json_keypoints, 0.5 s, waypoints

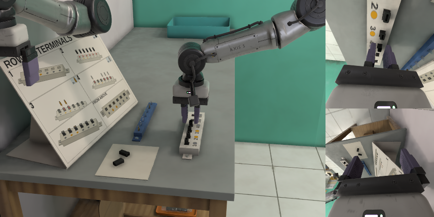R 506 -246 265, 0 0 -100, 0 -100 0, 94. L 213 99 50, 0 0 -100, -2 -100 0, 22. Camera 1155 193 519, -89 -16 -42, -17 99 -2
{"right": {"points": [506.3, -245.7, 384.7, 506.3, -188.7, 264.7, 506.3, -302.7, 264.6]}, "left": {"points": [212.9, 99.2, 169.8, 212.2, 78.6, 49.8, 212.8, 120.2, 49.9]}}

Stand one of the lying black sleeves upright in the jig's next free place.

{"right": {"points": [506.5, -245.8, 384.8, 506.5, -188.8, 264.8, 506.5, -302.8, 264.8]}, "left": {"points": [273.8, 51.2, 182.7, 257.6, 32.4, 63.5, 286.4, 62.4, 62.1]}}
